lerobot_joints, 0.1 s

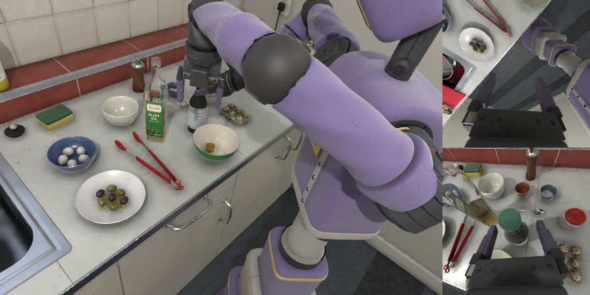R joints 36 102 -87 118 -21 -42 -51, 283 -438 177, 74 -38 -55, -46 -89 0, 68. L joints 120 -15 -106 66 -55 82 154, 309 -135 337, -1 0 -100, -99 17 1, 68. Torso joints 549. Camera 334 401 706, -12 -72 -68, -99 4 14
{"right_j1.pos": 35.7, "right_j2.pos": 101.7, "right_j3.pos": -86.7, "right_j4.pos": 117.7, "right_j5.pos": -21.5, "right_j6.pos": -41.5, "right_j7.pos": -51.0, "right_grip.pos": 100, "left_j1.pos": 119.8, "left_j2.pos": -14.8, "left_j3.pos": -105.9, "left_j4.pos": 66.0, "left_j5.pos": -54.5, "left_j6.pos": 81.7, "left_j7.pos": 154.5, "left_grip.pos": 100, "t1.pos": 548.9}

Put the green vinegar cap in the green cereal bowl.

{"right_j1.pos": 32.5, "right_j2.pos": 105.7, "right_j3.pos": -75.5, "right_j4.pos": 119.4, "right_j5.pos": 4.8, "right_j6.pos": -35.6, "right_j7.pos": -69.6, "right_grip.pos": 100, "left_j1.pos": 119.8, "left_j2.pos": -14.8, "left_j3.pos": -105.9, "left_j4.pos": 66.1, "left_j5.pos": -54.5, "left_j6.pos": 81.7, "left_j7.pos": 154.5, "left_grip.pos": 100, "t1.pos": 548.8}
